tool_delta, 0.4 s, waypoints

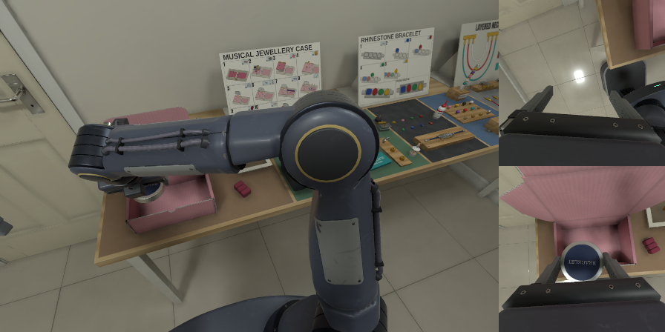R -248 431 334, -14 89 43, 95 0 31, 79. L -521 389 203, 0 100 0, 100 0 -8, 110. Base. Camera 1418, 0 74 68, 100 0 0

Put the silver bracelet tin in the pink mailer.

R511496575500500500490 L500500500500500500500 B500500500
